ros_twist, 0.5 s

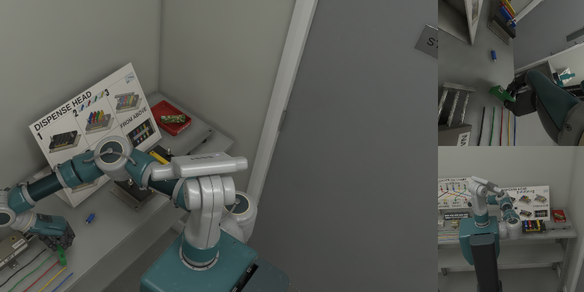R 492 16 51, -27 9 -96, -50 -87 6, 10, tips 16 34 124, 24 59 125, 7 59 125, -10 42 57, -22 41 51. Base. Camera -190 478 1331, 31 -61 -73, -82 -56 12

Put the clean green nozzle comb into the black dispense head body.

twist: {linear: {x: -0.008, y: -0.048, z: 0.073}, angular: {x: 0.00, y: -0.01, z: 0.62}}
gripper: {position: 0.000}
thumb: {thumb_x: 0.000, thumb_y: 0.000, thumb_z: 0.000}
index: {index_x: 0.000, index_y: 0.000, index_z: 0.000}
middle: {middle_x: 0.000, middle_y: 0.000, middle_z: 0.000}
ring: {ring_x: 0.000, ring_y: 0.000, ring_z: 0.000}
little: {little_x: 0.000, little_y: 0.000, little_z: 0.000}
cmd_vel: {linear: {x: 0.000, y: 0.000}, angular: {z: 0.000}}
